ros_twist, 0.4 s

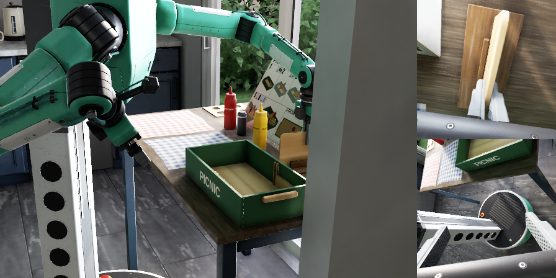R 219 -466 292, 10 74 -66, 62 -57 -55, 110. L 631 150 91, -1 1 -100, 46 -89 -1, 5. Base. Camera 477 -1405 630, -10 94 -33, 99 11 1

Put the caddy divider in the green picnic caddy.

right_twist: {linear: {x: 0.000, y: 0.000, z: 0.000}, angular: {x: 0.00, y: 0.00, z: 0.00}}
right_gripper: {position: 0.110}
left_twist: {linear: {x: -0.057, y: -0.051, z: 0.178}, angular: {x: 0.00, y: 0.00, z: 0.02}}
left_gripper: {position: 0.000}
cmd_vel: {linear: {x: 0.000, y: 0.000}, angular: {z: 0.000}}
